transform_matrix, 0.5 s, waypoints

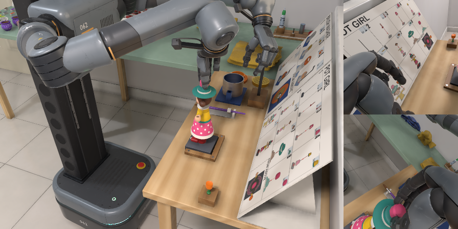R 564 -95 242, 0 -1 -100, -42 91 -1, 17, tips 16 30 123, 25 64 124, 6 63 124, -13 41 59. L 641 132 190, -23 -31 -92, -81 59 0, 30, tips 17 -14 124, 26 -78 125, 6 -44 75, -13 -41 66. Base. Camera 836 -779 680, -39 70 -60, 88 47 -3
right matrix: -0.907 -0.421 0.001 0.564 -0.421 0.907 -0.010 -0.095 0.003 -0.010 -1.000 0.242; gripper: 0.017; thumb: 0.016 0.030 0.123; index: 0.025 0.064 0.124; middle: 0.006 0.063 0.124; ring: -0.013 0.041 0.059
left matrix: -0.541 -0.809 -0.230 0.641 -0.746 0.588 -0.312 0.132 0.388 0.003 -0.922 0.190; gripper: 0.030; thumb: 0.017 -0.014 0.124; index: 0.026 -0.078 0.125; middle: 0.006 -0.044 0.075; ring: -0.013 -0.041 0.066
base: 0.000 0.000 0.000

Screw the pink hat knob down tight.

right matrix: -0.818 0.575 -0.001 0.563 0.575 0.818 -0.006 -0.094 -0.003 -0.006 -1.000 0.243; gripper: 0.003; thumb: 0.019 0.044 0.119; index: 0.024 0.057 0.122; middle: 0.006 0.056 0.121; ring: -0.013 0.041 0.058
left matrix: -0.541 -0.809 -0.229 0.641 -0.747 0.588 -0.312 0.132 0.387 0.002 -0.922 0.190; index: 0.027 -0.078 0.125
